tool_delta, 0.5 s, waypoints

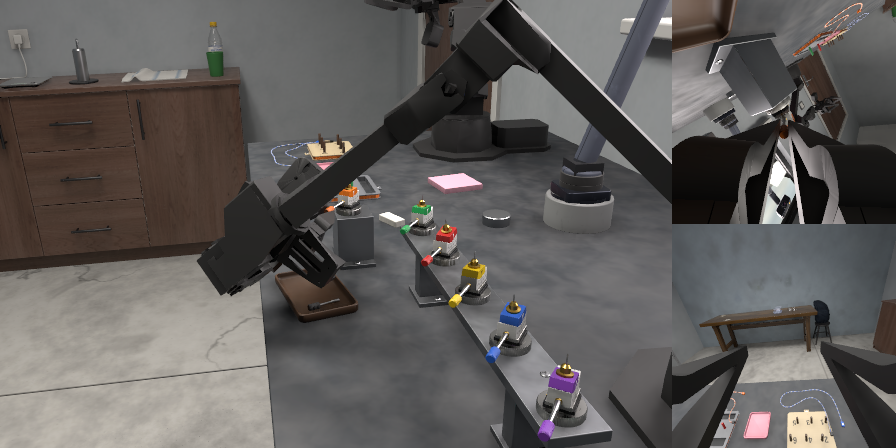R 79 41 1378, -97 11 -21, -20 6 98, 66. L -21 278 755, 50 3 86, -71 -55 43, 7. Camera 1167, -1 36 93, 100 3 0

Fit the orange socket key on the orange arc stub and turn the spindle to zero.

R500500500500500500500 L500499500501500500527
